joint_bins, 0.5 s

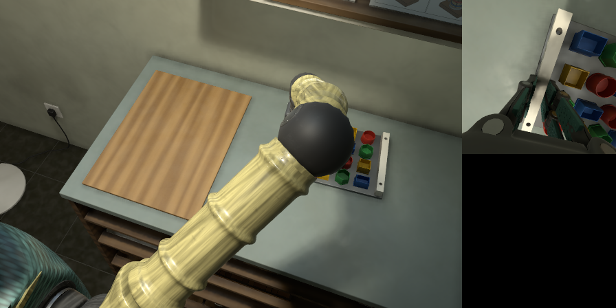R joints 136 32 9 92 -40 -49 10, 788 -440 43, 1 0 -100, 3 -100 0, 19. Torso joints 602. Base. Camera -14 -488 1091, 54 17 -82, 31 -95 1

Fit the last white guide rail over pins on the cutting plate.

128 127 128 128 128 128 128 78 128 128 128 128
